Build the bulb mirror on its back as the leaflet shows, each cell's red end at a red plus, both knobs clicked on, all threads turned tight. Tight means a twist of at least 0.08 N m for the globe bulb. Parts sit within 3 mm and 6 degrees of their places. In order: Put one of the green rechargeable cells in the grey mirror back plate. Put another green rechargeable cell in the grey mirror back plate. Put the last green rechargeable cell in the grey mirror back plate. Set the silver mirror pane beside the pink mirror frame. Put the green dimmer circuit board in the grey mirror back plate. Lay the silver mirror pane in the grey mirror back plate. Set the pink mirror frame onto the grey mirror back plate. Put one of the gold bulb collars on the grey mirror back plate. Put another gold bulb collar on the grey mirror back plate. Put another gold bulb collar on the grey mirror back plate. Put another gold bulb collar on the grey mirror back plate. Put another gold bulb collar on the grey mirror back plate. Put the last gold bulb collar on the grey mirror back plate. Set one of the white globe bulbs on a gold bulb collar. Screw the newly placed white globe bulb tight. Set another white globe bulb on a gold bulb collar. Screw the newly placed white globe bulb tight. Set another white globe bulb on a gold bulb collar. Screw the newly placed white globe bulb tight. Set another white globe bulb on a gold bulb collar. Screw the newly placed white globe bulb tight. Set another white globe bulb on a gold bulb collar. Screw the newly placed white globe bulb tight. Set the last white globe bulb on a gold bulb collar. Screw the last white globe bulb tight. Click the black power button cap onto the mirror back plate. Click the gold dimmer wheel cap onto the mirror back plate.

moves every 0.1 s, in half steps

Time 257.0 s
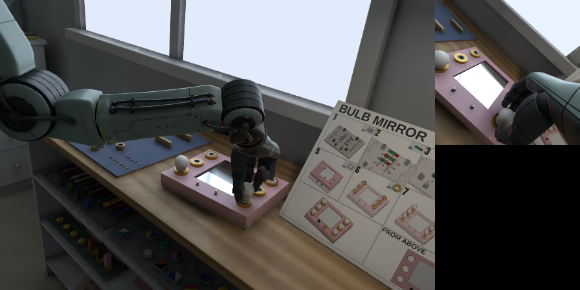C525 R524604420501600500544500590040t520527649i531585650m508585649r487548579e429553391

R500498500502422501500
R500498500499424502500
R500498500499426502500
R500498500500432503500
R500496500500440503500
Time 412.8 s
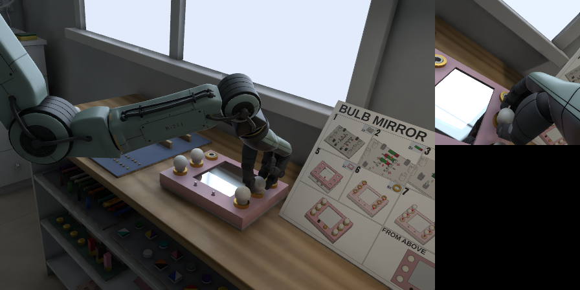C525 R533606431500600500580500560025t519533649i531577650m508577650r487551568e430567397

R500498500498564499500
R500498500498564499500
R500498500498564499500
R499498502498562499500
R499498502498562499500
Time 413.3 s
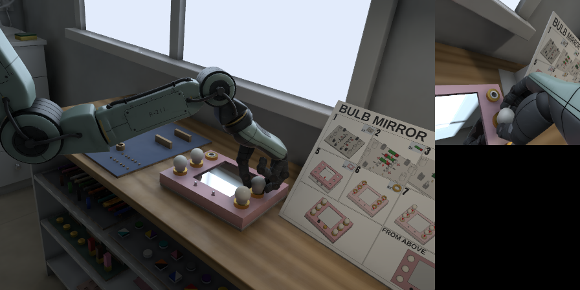C525 R533606431500600500600500503025t519533649i531577650m508577650r487551568e422570402

R500498500500564500500
R500498500499566502500
R500498500497568500500
R500498500497570500500
R498498499499574502500t505514497r500501500
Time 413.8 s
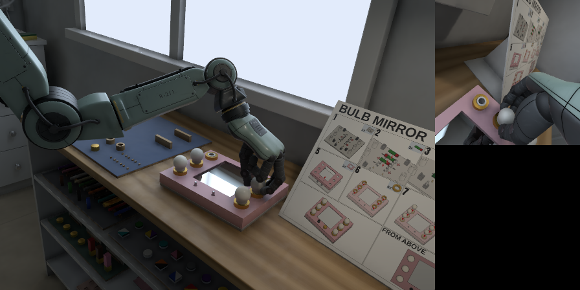C525 R533606431500600500581500441024t515533648i531576650m508577650r487551568e427567410

R498496499500576500500
R499496502498578499500t509514497
R500496503499578502500
R500494503499554502500
Rt511514497
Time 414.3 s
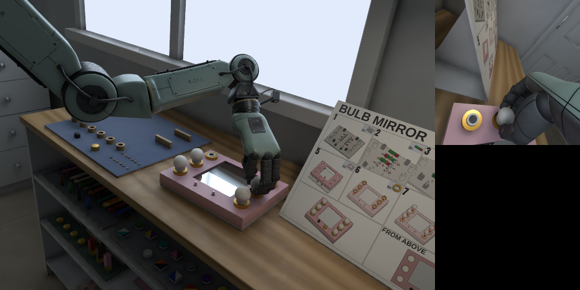C525 R532606430500600499532499405024t515533648i532576650m508575650r487552568e441556420

hold
R502494501t512514497i498491497
Rt510512497i498492497m500495498
Rt504505499i499497499m500498499
Rt499500500i500500501m500501500
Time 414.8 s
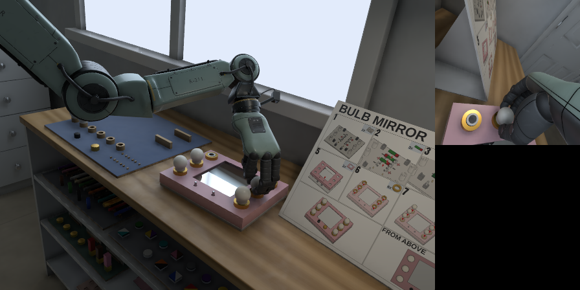C525 R532606430500600499533499406025t515533648i532577650m508576650r487552568e441555420

Rt500499500i500501500
Rm500501500
Rt501499500i500501500
Rt501498500i500502500m500502500
Rt502495500i500507500m500507500r500499502
Rt503493500i499507499m500509499r500498506
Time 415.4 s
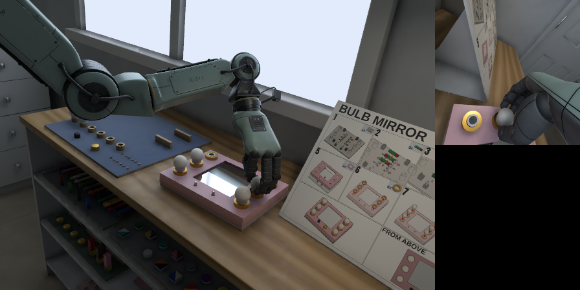C525 R533606431500600499532499405033t515529649i532581651m508580650r487552568e442555420

Rt503496500i499505499r500499506
Rt503500500m500502500r500499507
Rr500499506
R500500500500498500500r500498505
R500500500500474500500i500499500
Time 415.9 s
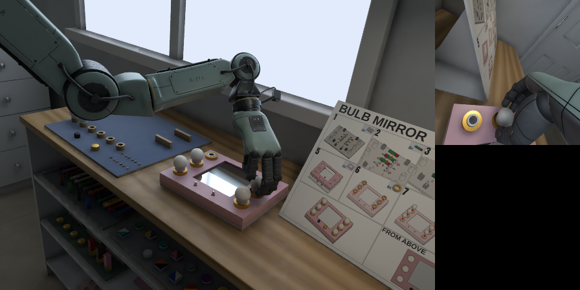C525 R533606431500600499533499406041t519526649i531586650m508586650r487549578e441555420

R500502500500440500500
R498500499500424500500
R498498499500424500500
R498500499500426500500
R500502500501428498500
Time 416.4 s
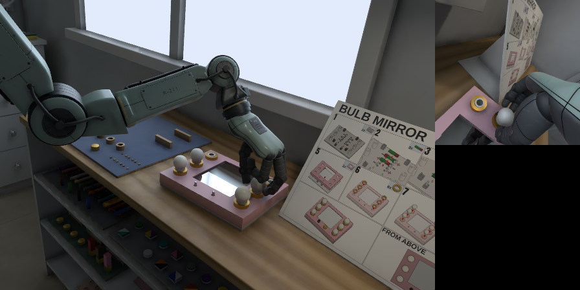C525 R532606431499600499584500446040t519526649i531585650m508586650r487548579e428566411

R500500500503430500500
R498500499503434500500
R500498500501438498500
R500484500501460498500
R499466502t500498500i500502500m500502500
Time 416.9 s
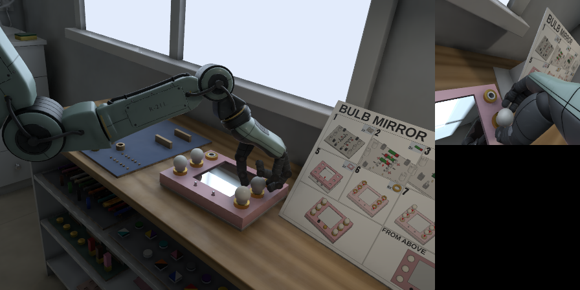C525 R532604431500600499600500499040t519526649i531585650m508586650r487548579e422570403

R487454510500494500500t500496500i500504500m500504500
R470452522500490500500
R447458537502486501500
R430468549500484503500
R422476558499482502500
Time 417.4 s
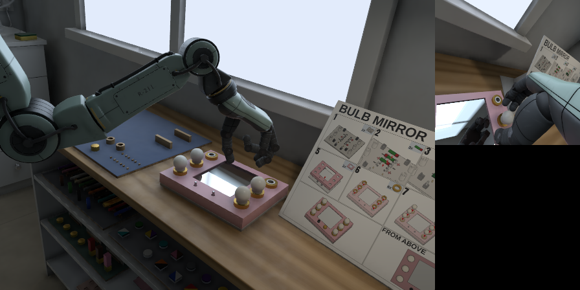C525 R522593438501600500599499510048t519523648i531589650m508590650r487548579e418571404

R417484561499480502500
R416488563500480503500
R416490563500480503500
R415494560500480503500
R415496560500480503500
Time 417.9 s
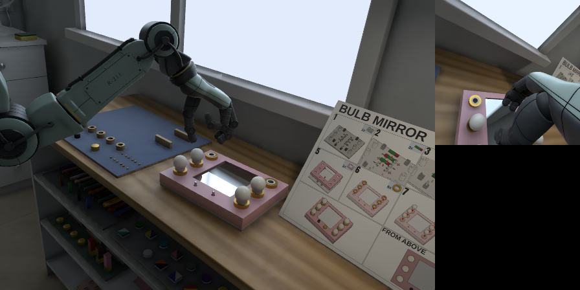C525 R498589455501600499596499528048t519523649i531589650m508590650r487548579e406575405

R416496563502480501500
R416498563502480501500
R414500562500480503500
R414502562500480503500
R416502563500478503500
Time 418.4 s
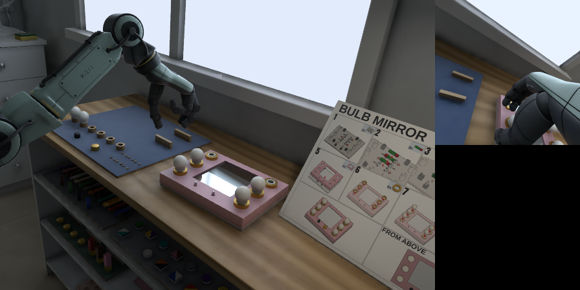C525 R475588472501600499589499546048t519523648i531589650m508590650r487548579e397576404

R416504563500478503500
R416506563502480501500
R414506562502480501500
R415508560500480503500
R415510560502480504500
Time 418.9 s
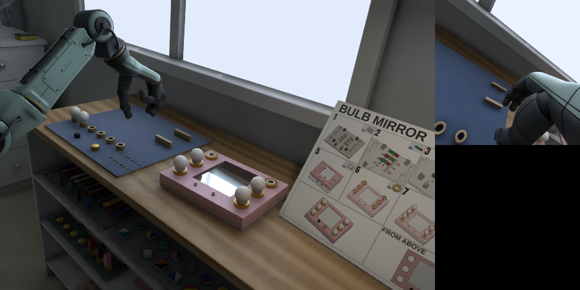C525 R451589489501600499578500563048t519523649i531589650m508590650r487548579e392577405

R416510563502480504500
R416512563500480503500
R417514561502480501500
R415514560502480501500
R415516560502480501500
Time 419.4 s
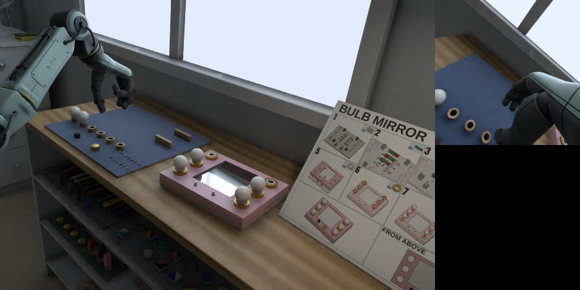C525 R427593506501600499565500576048t519523649i531589650m508590650r487548579e389577409

R417518561502480501500
R422522558500482503500
R426522553500482503500
R437522546502484501500
R450520537502488501500
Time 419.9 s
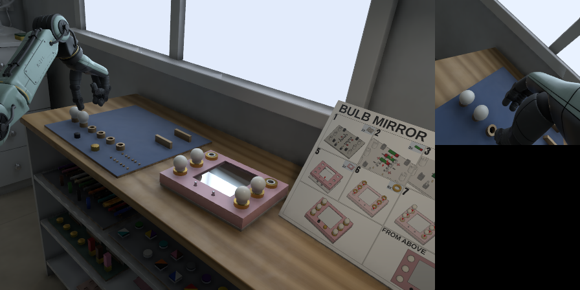C525 R407599522501600499551501586048t519523649i531589650m508590650r487548579e386575416

R471512523502492501500
hold
R500500500
hold
R500502500
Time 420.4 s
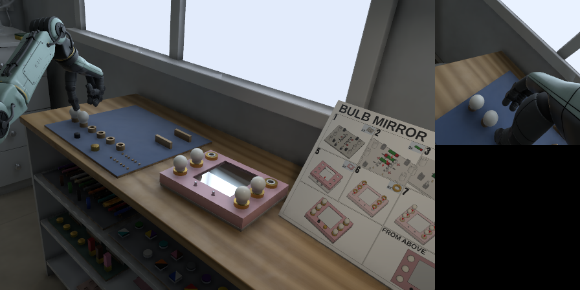C525 R403600524500600499547501588048t519523649i531589650m508590650r487548579e386575417

R491514508
R483528515
R484540513
R491546508
R496540502502500501500
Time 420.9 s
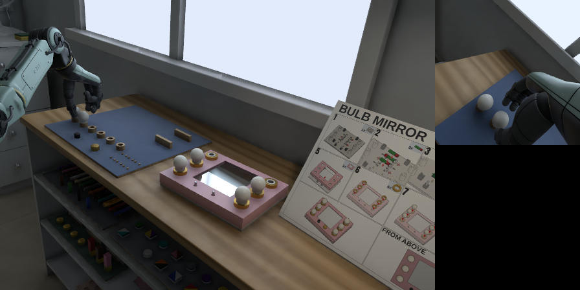C525 R400608527500600499547501588048t519523649i531589650m508590650r487548579e385575417

R500528500
R501514498
R500504500
hold
Rt500502500i500499500m500498500
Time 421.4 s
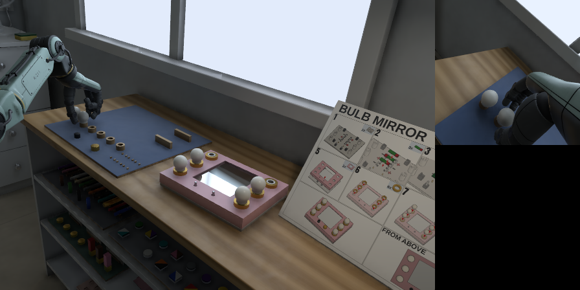C525 R400612527500600500547500588048t519523648i531589650m508590650r487548579e385575415

Rt500506500i500496500m500495500
Rm500495500
Ri500496500m500495500
Rt500504500i500496500m500495500
Ri500496500m500495500
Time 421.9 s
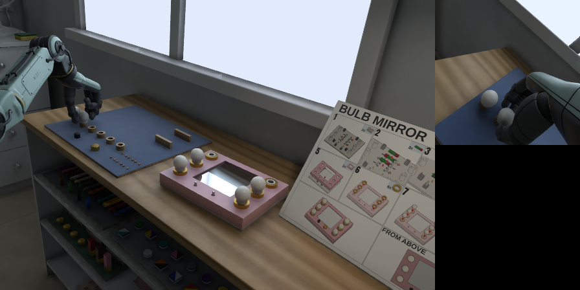C525 R400612527500600500547500588034t519529649i531583650m508582650r487548579e385575415

Rt500504500i500496500m500495500
Rt500504500i500496500m500495500
Rt500504500i500496500m500495500
Rt500499500i500496500m500500499
Ri500496500
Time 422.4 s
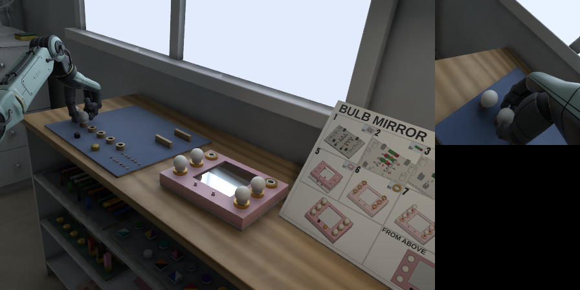C525 R400612527500600500547500588029t519530649i531578650m508578650r487548579e385575415

Rt500506499i500499500m500496499
Rt501513497i499498499m500493498r500501497
Rt501511498i499499499m500495499r500500496
Rt501510498i499497499m500495498
Rt501510498m500494498r500500497
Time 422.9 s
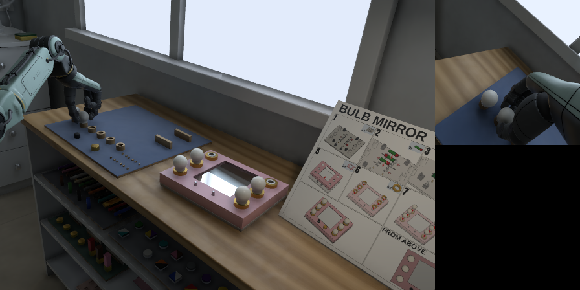C525 R400612527500600500547500588026t520533649i530578650m508578650r487548575e385575415

Rr500500497
Rt500510498r500500497
Rr500501497
R500498500r500501497
R500486500
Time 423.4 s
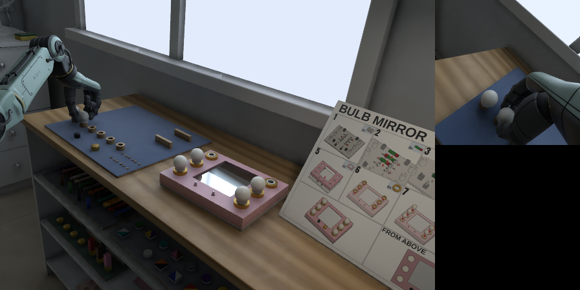C525 R400612527500600500547501588026t520533649i530578650m508578650r487549571e385575415

R503472500r500501497
R515464494500496500500
R531464484500490500500
R554472472500482500500r500502499
R574480462500474500500i500496499m500493498
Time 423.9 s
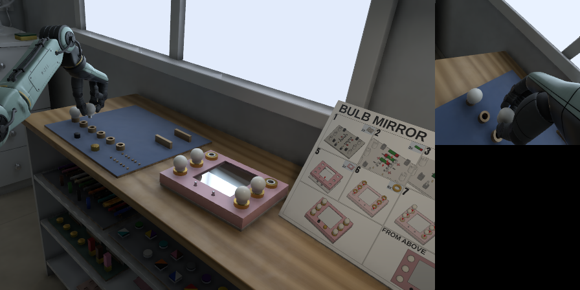C525 R409603523500600500538500593026t520533649i530578650m508578650r486551568e387576414

R588486455500472500500t500512497i500495499m500492497
R592488453500470500500t500513497
R593490455500470500500t500514497
R595490453498470499500m500492497
R595490453498470499500
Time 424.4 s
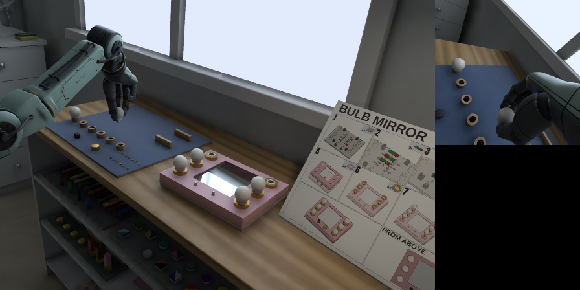C525 R435600509500600500509500600025t520533649i531578650m508578650r486552567e394576411

R595490453500470500500
R593492452497470500500
R592494453497472500500
R593494455498472499500
R595494453498470499500
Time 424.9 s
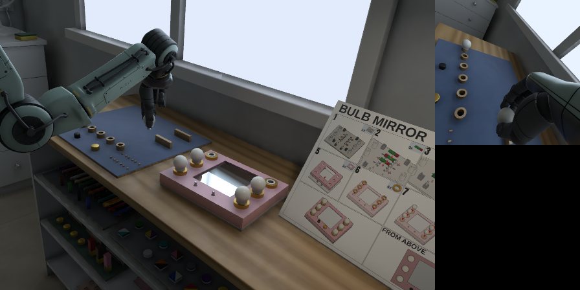C525 R461598496500600500480500598025t520533649i531578650m508578650r486552567e409572415

R595494453498470499500
R595494453498470499500
R592494453500470500500
R592496453499470502500
R592498453497472500500
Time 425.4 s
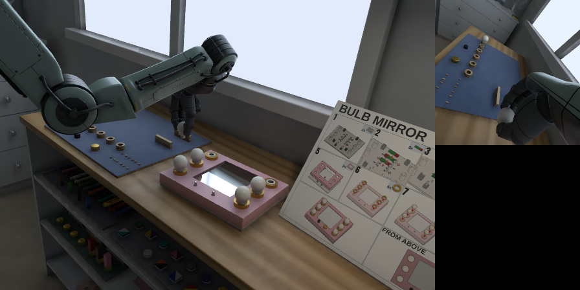C525 R487597483499600500452499588025t520533649i531578650m508578650r486552567e431562418

R591498455498472499500
R581500460500474497500
R568504467500478497500
R542516477498486499500
R519526489
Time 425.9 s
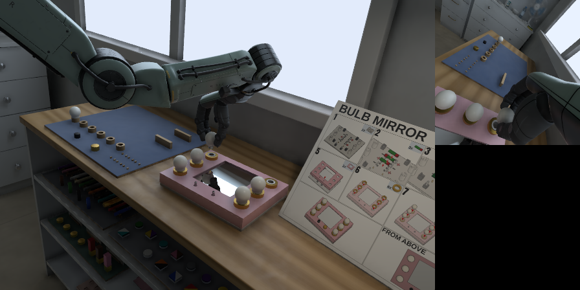C525 R505600474499600500436499577025t520533649i531578650m508578650r486552567e450548420

R504520498
hold
hold
R500506500
R502512501498498499500
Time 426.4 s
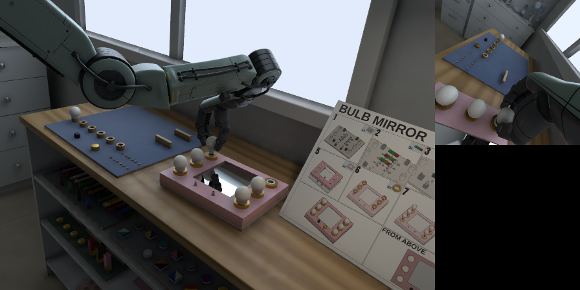C525 R505602474500600500436500577025t520533649i531578650m508578650r486552567e450548420

R502514501
R502512501
R500508500
R500506500
R500508500
hold
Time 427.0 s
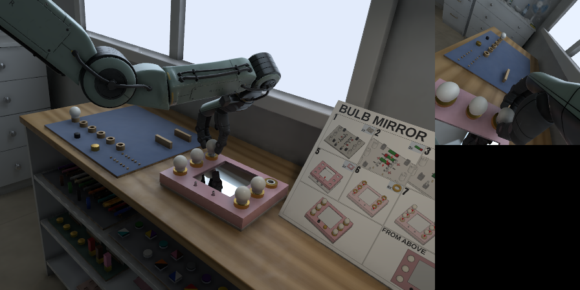C525 R506604474501600500435501576025t520533649i531577650m508577650r486552567e450548420

R500506500500500500500
hold
R500506500500506500500
R500506500500532500500
R500506500500560500500
R500506500500576500500
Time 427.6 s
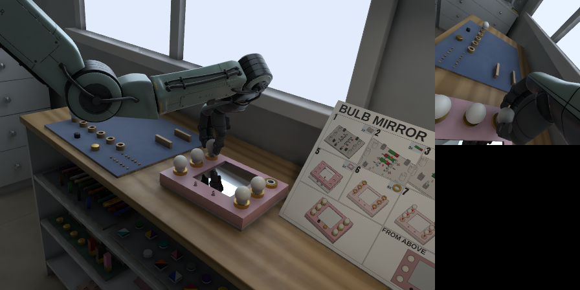C525 R506604474501600499462501592025t520533649i531577650m508577650r486552567e445554417

R500506500500580500500
R500506500501580498500
R500506500501578498500
R500506500501576498500
R500506500501574498500
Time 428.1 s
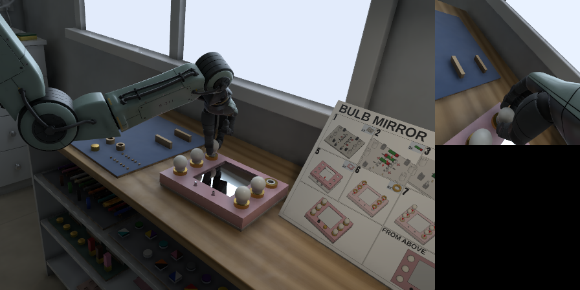C525 R506605474501600499535500594025t520533649i531577650m508577650r486552567e425567410

R500506500501570498500
R500504500500568500500
R500504500500566500500
R502504501501566498500
R500504500501566498500
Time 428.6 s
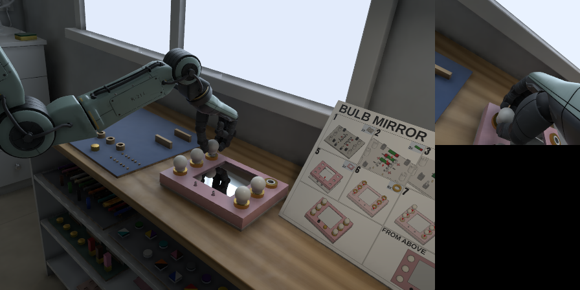C525 R505605474500600500585500553025t520533649i531577650m508577650r486552567e413572409

R500504500498566499500
R502504501498566499500t501514497m499491497
R502504501500566500500
R500504500500568500500
R500504500498572499500
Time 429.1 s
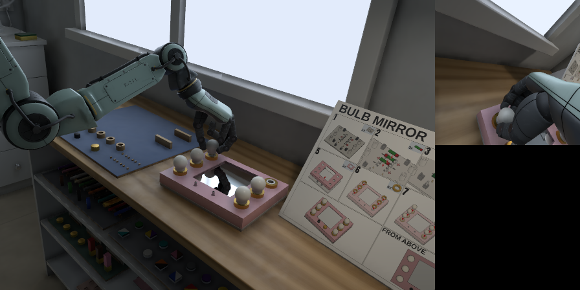C525 R505605474500600501600500492025t520533649i531577650m508577649r486552567e412571416

R502504501498574499500
R500504500500576500500
R500504500500578500500
R502504501499580502500t501513496m500492497
R500500500499560502500t501506499i500498500m500496499
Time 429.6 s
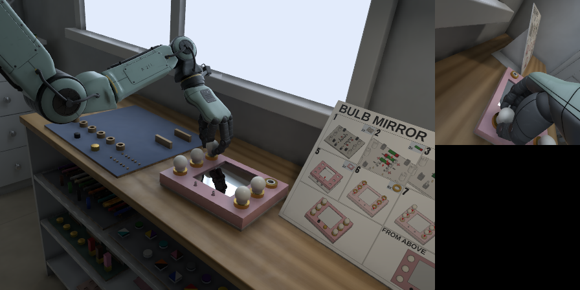C525 R506605474501600501569500428025t520533649i531577650m508577649r486552567e421563430

R499496502499526502500t501500500i500501500m500500501
Rt500499500m500501500
Ri500501500
Rt500499500i500501500m500500499
R500498500t500499500i500501500m500501500
Rt500496500i500505500m500505500r500499501
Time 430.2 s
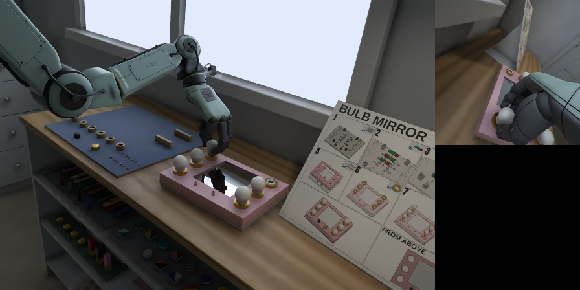C525 R505604474500600500565500424030t520531649i531579650m508579650r486552567e423561433

Rt500499500i500502500m500502500r500498503
Rt500497500i500504500m500505499r500498505
Rt500498500i499503500m500503500r500499506
Rm500503500r500499507
Rr500499506
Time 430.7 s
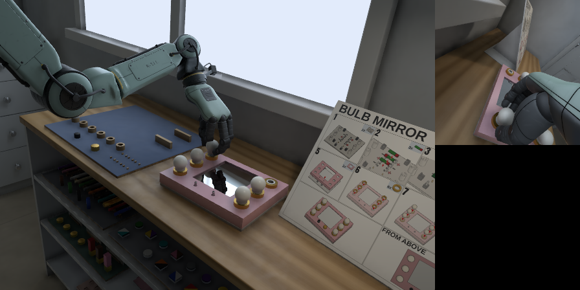C525 R505604474500600500565500424039t520527649i531585650m508585650r487550575e423560433

Rr500499505
R498500499500494500500
R500500500500462500500
R500500500500432500500
R498500499500422500500
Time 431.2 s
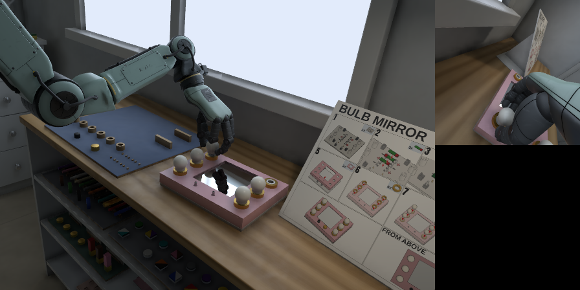C525 R505604474500600500583500445039t520527649i530585650m508585650r487549579e419565427

R498500499501424498500
R500500500501426498500
R503500500501428498500
R500500500501432498500
R500498500501434498500
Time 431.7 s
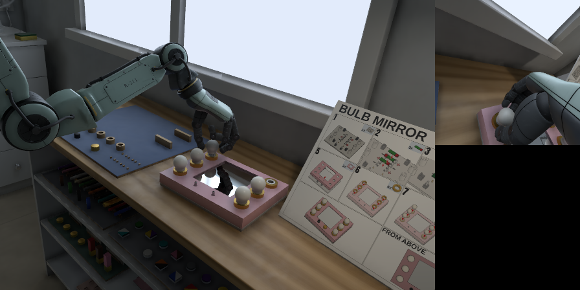C525 R505604474500600499599500512039t520527649i530585650m508585650r487549580e412572414

R500498500502434501500
R500500500502434501500
R500500500503434500500
R500500500503434500500
R501498498502436501500
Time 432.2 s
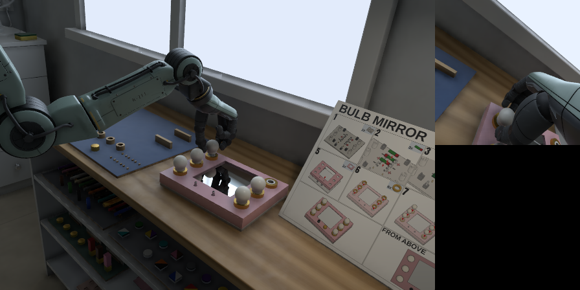C525 R505604474501600499573500569039t520527649i530585650m508585650r487549580e415572409

R503498500502434501500
R502498501502430501500
R502500501500430500500
R500500500500426500500
R501498498500422503500
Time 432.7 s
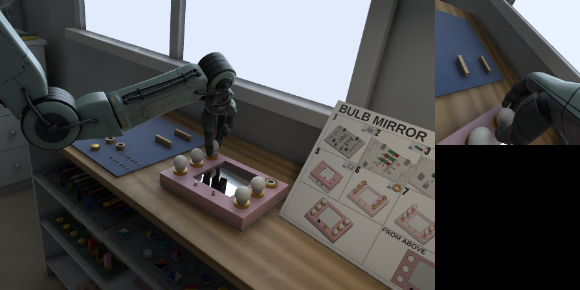C525 R505605474502600499514500599040t520527649i530585650m508585650r487549580e428566410

R503498500500420503500
R502498501499418502500
R500498500499418502500
R500496500500422503500
R500496500500428503500
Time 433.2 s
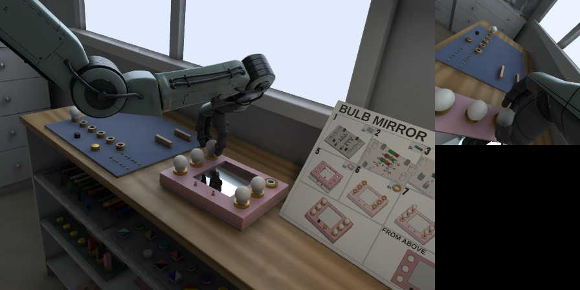C525 R505605474501600500440500580040t520527649i530585650m508586650r487549580e448550419

R500496500499434502500
R499496502500458500500
R499498502500486500500
R500500500
Rt500502500i500498500m500499500
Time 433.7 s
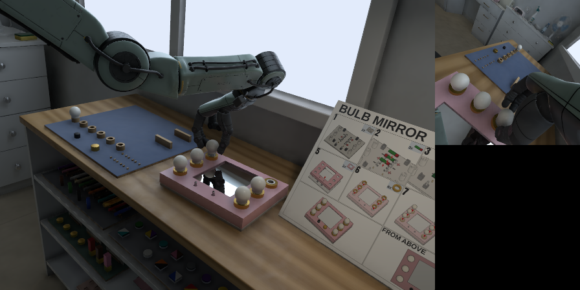C525 R505604474500600500418500557040t520527649i530585650m508586650r487549580e456540425

Rt500506500i500495500m500495500
R500500500
Rt500505500i500495500m500495500
Rt500500499i500495500m500495500
Ri500495500m500495500
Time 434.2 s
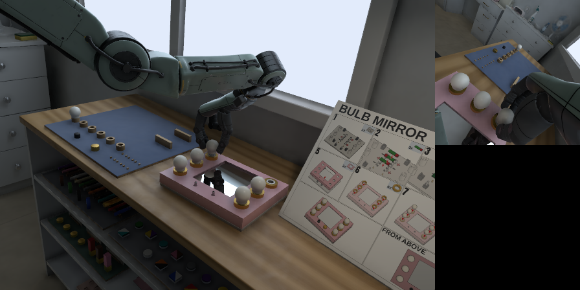C525 R505604474500600500418500557029t519531649i530579650m508579650r487549580e456540425

Ri500497500m500495500
Rt500506499m500499499
Rt501513498i500497499m500498498r500500497
Rt501518497i499494498m500496498r500500496
R500498500500502500500t501516497m500495498
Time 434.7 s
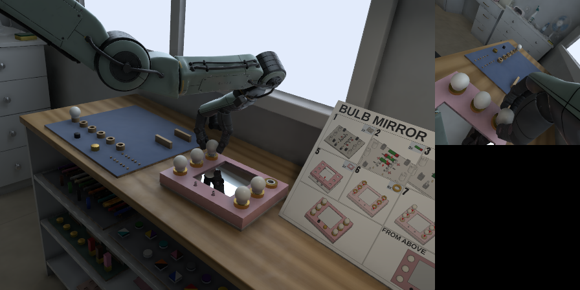C525 R505604474500600500418500557026t519532649i531577650m508578650r487549577e456540425

R499498502500526500500i499493498m500493498r500500497
R499500502500554500500r500500497
R499500502500568500500r500500497
R497500500500576500500r500501497
R500500500501580498500r500501497
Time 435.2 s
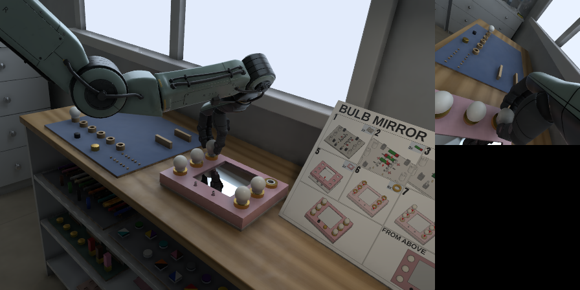C525 R505604474500600499456501590026t519532649i531577650m508577650r487549572e444554417

R500500500501580498500
R497500500501580498500t502515496r500501497
R499500502501580498500
R499498502501576498500
R499498502501572498500r500501498
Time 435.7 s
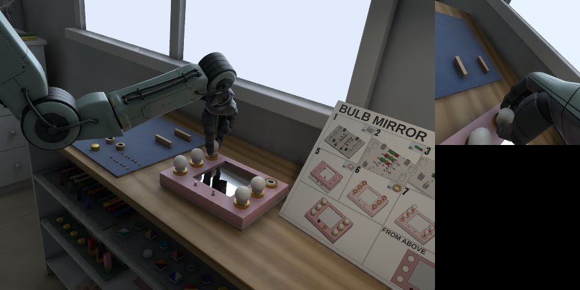C525 R505604474500600500531500595026t519533649i531577650m508578650r487551568e425568410

R499498502500568500500
R499498502498566499500
R499498502498566499500
R499498502500564497500
R499498502500564497500
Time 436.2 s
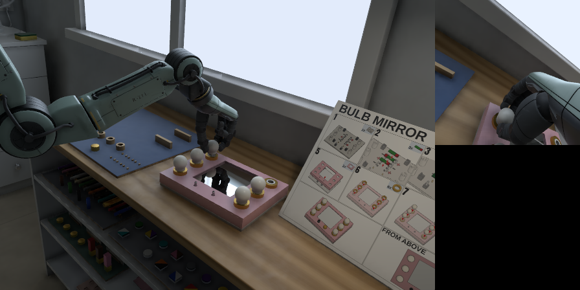C525 R505605474500600500582500557025t519533649i531577650m508578650r487551567e413572409

R499498502498564499500
R499498502498564499500t503514497
R500498500498566499500
R500498500499568502500
R499498502499570502500
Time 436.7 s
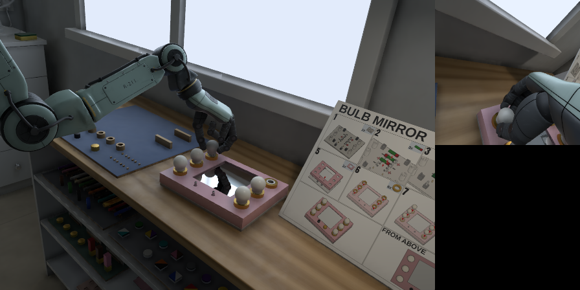C525 R505605474500600501600500496025t520533649i531577650m508578650r487551567e412571416

R499498502497572500500
R499498502497574500500
R500498503497578500500
R500498503499578502500t502512497
R500498500499556502500t501506499i499497499m500497499
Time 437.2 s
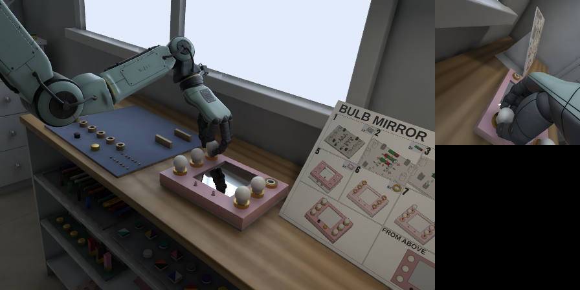C525 R505605474501600501572500431025t520533649i531577650m508578650r487551567e421563430

Rt501500500i500501500m500501500
R499498502497504500500t500499500
Ri500501500m500501500
R500500500499500502500t500499500i500501500
Rt500498500i500502500m500502500
